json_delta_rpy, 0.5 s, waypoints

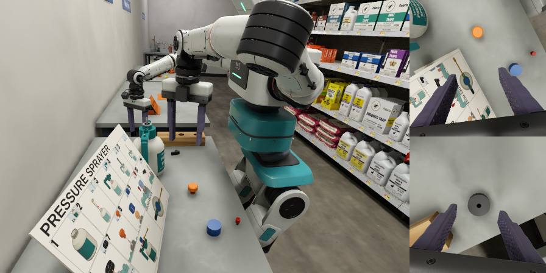R 518 -296 74, 0 0 -100, 80 -60 0, 71. L 336 168 247, 0 0 -100, -90 43 -1, 71. Base. Camera 399 787 536, -17 -90 -41, -98 16 6

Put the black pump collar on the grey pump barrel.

{"right": {"position": {"x": 2.2, "y": -0.9, "z": -42.6}, "rotation": {"roll": 0.0, "pitch": 0.1, "yaw": -0.4}, "grip": 0.50}, "left": {"position": {"x": 0.1, "y": 0.0, "z": 0.0}, "rotation": {"roll": 0.0, "pitch": 0.1, "yaw": 0.0}}}
